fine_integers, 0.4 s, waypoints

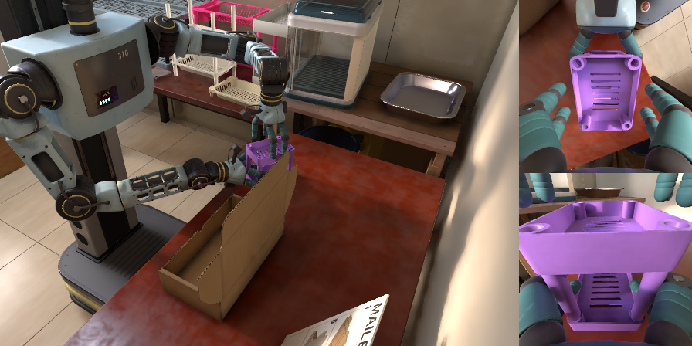R 443 213 660, 53 81 -24, 84 -55 0, 69, tips 19 -42 131, 19 43 131, -19 42 131, -19 -43 131. L 450 225 752, -1 0 -100, -84 55 0, 100, tips 18 58 131, 19 -58 131, -19 -58 131, -19 58 131. Base. Camera 868 -600 1352, -38 70 -61, 87 49 2
44308,21268,65952,-18444,-10000,-14501,6863,1854,-4220,13083,1857,4263,13098,-1857,4207,13055,-1857,-4319,13115,45034,22478,75217,14929,-27571,-15,9958,1821,5802,13124,1857,-5776,13088,-1857,-5799,13115,-1857,5774,13091,0,0,0

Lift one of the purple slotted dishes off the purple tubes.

44345,21207,64838,-18502,-10024,-14457,6779,1853,-4278,13062,1857,4262,13076,-1857,4066,13045,-1857,-4120,13084,45038,22472,72678,14925,-27565,-14,10015,1822,5826,13118,1857,-5816,13078,-1857,-5772,13092,-1857,5814,13081,-37,53,3
